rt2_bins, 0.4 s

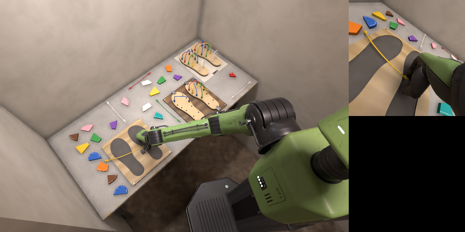R 441 -404 9, -1 13 -99, 52 -85 -11, 8, tips 17 31 106, 18 64 108, 6 44 73, -10 40 65. Base. Camera 393 54 1105, -12 -48 -87, -97 22 1

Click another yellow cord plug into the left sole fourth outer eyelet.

0 128 128 133 128 128 128 233 128 128 128 128 128 128 128 128 128 128 128 129 128 128 128
